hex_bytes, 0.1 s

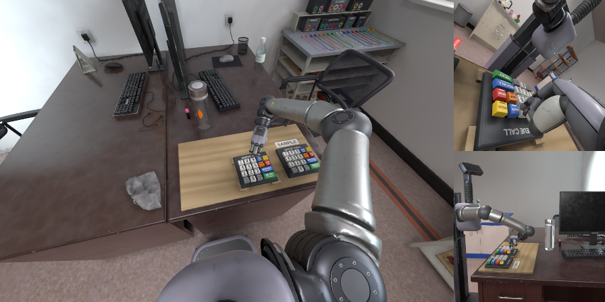R 123 509 331, -6 94 -35, -39 -34 -86, 0, tips 18 37 67, 15 40 105, 5 36 62, -8 34 56. Base. Camera 572, 0 82 57, 100 0 0

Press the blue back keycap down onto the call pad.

7F07EC845800800800FFF800800800800800800800800800800800800800800800
